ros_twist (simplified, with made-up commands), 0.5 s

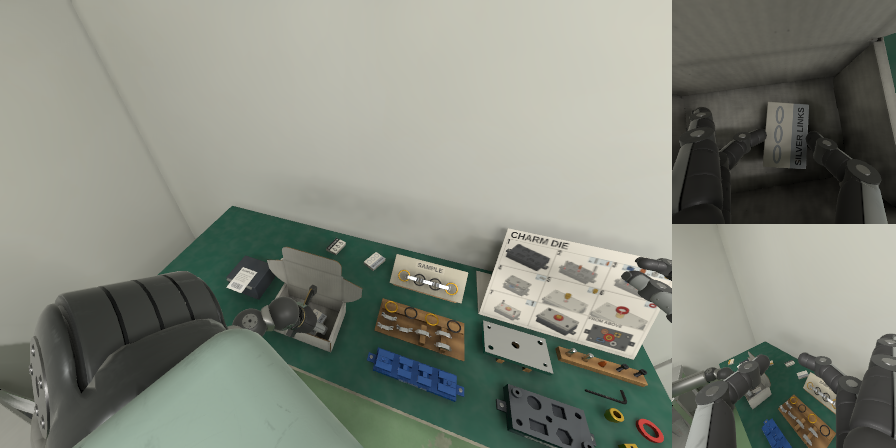R 525 -107 1391, 27 96 -7, 95 -28 -11, 32, tips 0 -26 145, 23 101 131, 0 24 146, -23 101 131. L 361 377 876, 42 9 -90, 17 -99 -2, 44, tips 0 35 145, 23 -86 142, 0 -27 147, -23 -86 142. Base. Camera 115 55 1655, 55 49 -67, 67 -75 0

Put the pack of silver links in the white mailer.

right_twist: {linear: {x: 0.000, y: 0.000, z: 0.000}, angular: {x: 0.00, y: 0.00, z: 0.00}}
right_gripper: {position: 0.033}
right_thumb: {thumb_x: 0.000, thumb_y: 0.000, thumb_z: 0.000}
right_index: {index_x: 0.000, index_y: 0.000, index_z: 0.000}
right_middle: {middle_x: 0.000, middle_y: 0.000, middle_z: 0.000}
right_ring: {ring_x: 0.000, ring_y: 0.000, ring_z: 0.000}
left_twist: {linear: {x: 0.002, y: 0.002, z: -0.002}, angular: {x: 0.00, y: 0.00, z: 0.00}}
left_gripper: {position: 0.030}
left_thumb: {thumb_x: 0.000, thumb_y: 0.000, thumb_z: 0.000}
left_index: {index_x: 0.000, index_y: 0.000, index_z: 0.000}
left_middle: {middle_x: 0.000, middle_y: 0.000, middle_z: 0.000}
left_ring: {ring_x: 0.000, ring_y: 0.000, ring_z: 0.000}
cmd_vel: {linear: {x: 0.000, y: 0.000}, angular: {z: 0.000}}
